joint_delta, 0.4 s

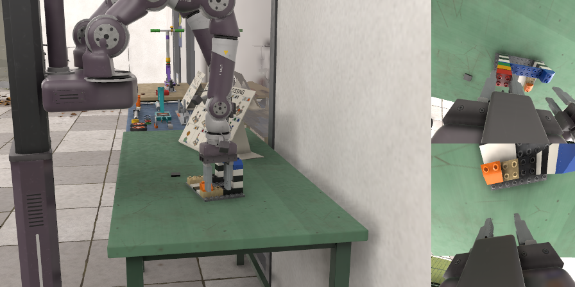R joints 11 47 39 101 1 -6 -104, 336 -244 65, -1 0 -100, 100 2 -1, 48. L joints -30 45 25 84 0 24 31, 425 -22 149, 0 0 -100, 2 -100 0, 31. Torso joints 791. Base. Camera -101 -1500 480, 32 92 -22, 95 -33 0

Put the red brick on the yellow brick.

R500501498498501503499500 L501514501490499495500490 B500500500
